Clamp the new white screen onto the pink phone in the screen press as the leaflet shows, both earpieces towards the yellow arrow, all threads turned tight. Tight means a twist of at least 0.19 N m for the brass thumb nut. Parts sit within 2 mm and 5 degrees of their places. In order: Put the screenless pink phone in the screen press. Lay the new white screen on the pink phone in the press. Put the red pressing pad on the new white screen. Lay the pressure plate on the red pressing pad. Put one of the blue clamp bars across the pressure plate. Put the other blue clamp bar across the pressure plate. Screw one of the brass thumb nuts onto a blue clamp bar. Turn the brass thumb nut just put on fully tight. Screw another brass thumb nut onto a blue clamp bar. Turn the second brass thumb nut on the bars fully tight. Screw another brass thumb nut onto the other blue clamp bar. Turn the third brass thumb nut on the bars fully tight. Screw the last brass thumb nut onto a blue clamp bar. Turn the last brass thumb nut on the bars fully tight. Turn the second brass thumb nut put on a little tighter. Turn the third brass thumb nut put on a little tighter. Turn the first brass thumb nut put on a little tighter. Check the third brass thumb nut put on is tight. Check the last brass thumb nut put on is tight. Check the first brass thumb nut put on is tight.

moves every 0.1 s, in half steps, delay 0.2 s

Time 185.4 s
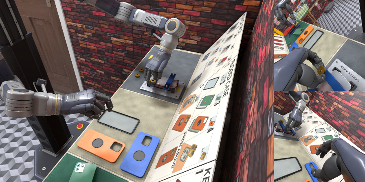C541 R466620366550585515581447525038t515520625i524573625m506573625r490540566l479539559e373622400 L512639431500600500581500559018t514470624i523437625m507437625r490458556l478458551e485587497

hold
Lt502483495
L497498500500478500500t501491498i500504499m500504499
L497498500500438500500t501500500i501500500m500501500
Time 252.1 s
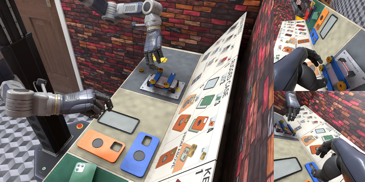C541 R466620367550585515581447525038t515520625i524573625m506573625r490540566l479539559e373623400 L513624446539591484534502594040t515481624i524426625m506426625r490459566l479461559e449602528

L458522581512478550500
L462532576519482557500
L472552558518488544500
L482574533512494525500e490504500
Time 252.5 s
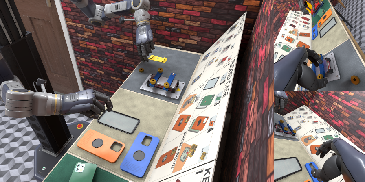C541 R466620366550585515581447525038t515520625i524573625m506573625r490540566l479539559e373623399 L503628463517598493514505599040t515481624i524426625m506426625r490459566l479461559e441602533

L490574515505496511500e484512491
L495560504502498504500
L497538500
hold
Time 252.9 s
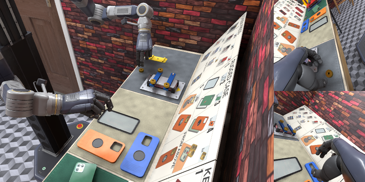C541 R466620367550585515581447525038t515520625i524573625m506573625r490540566l479539559e373622400 L499642470500600500508500600040t515481624i524426625m506426625r490459566l479461559e438604531

hold
hold
hold
L500512500
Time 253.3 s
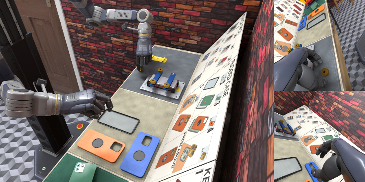C541 R466620367550585515581447525038t515520625i524573625m506573625r490540566l479539559e373622400 L499646470500600500509500600040t515481624i524426625m506426625r490459566l479461559e438604531

L501524498
L500526497
L498520499
L497510500
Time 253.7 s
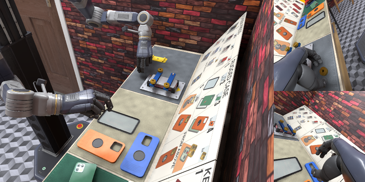C541 R466620367550585515581447525038t515520625i524573625m506573625r490540566l479539559e373622400 L499650470500600500509500600040t515481624i524426625m506426625r490459566l479461559e437605529

L497502500
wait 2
Lt500495500i500504500m500504500
hold
Li500504500
